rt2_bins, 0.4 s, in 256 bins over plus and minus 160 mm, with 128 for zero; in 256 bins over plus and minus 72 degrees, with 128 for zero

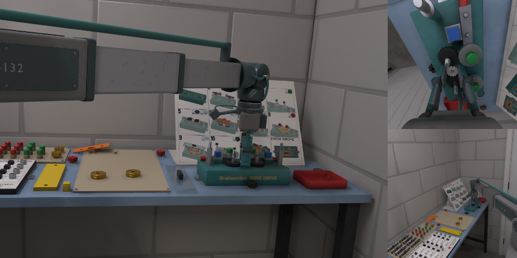R 587 -662 56, 0 0 -100, 98 -19 0, 25. Base. Camera -416 -305 331, 96 -20 -19, -19 -98 6

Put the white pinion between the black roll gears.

0 128 128 128 128 128 128 149 128 128 128
